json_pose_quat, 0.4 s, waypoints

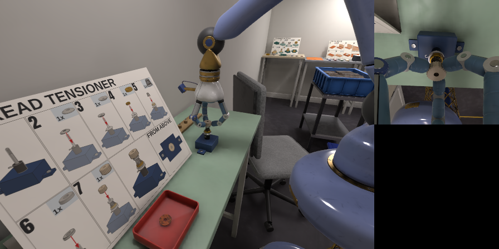R 460 -128 80, 0 0 -100, -71 -70 0, 23, tips 0 -20 132, 18 7 132, -14 12 133. Base. Camera 438 436 357, 14 -89 -44, -99 -15 -1
{"arm": {"position": [0.460, -0.128, 0.080], "rotation": [0.001, -0.923, 0.385, 0.000], "gripper": 0.023, "thumb": [0.000, -0.020, 0.132], "index": [0.018, 0.007, 0.132], "middle": [-0.014, 0.012, 0.133]}, "base": [0.000, 0.000, 0.000]}

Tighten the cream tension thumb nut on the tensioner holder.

{"arm": {"position": [0.460, -0.127, 0.094], "rotation": [0.001, -0.922, 0.387, 0.000], "gripper": 0.044, "thumb": [0.000, -0.032, 0.134], "index": [0.028, 0.016, 0.134], "middle": [-0.029, 0.017, 0.134]}}
